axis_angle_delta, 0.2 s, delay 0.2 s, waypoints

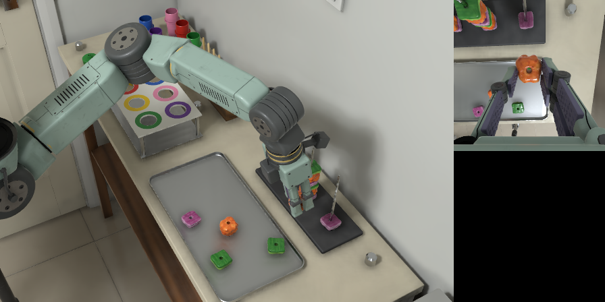R 770 -168 171, 23 4 -97, 15 -99 0, 34. Base. Camera 421 -857 1049, 21 68 -70, 95 -30 -1

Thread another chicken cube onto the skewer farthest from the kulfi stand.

position: 4.6 1.1 2.7; rotation: -0.14 -0.35 -0.93 1.5; gripper: 3.2
base: 0.0 0.0 0.0
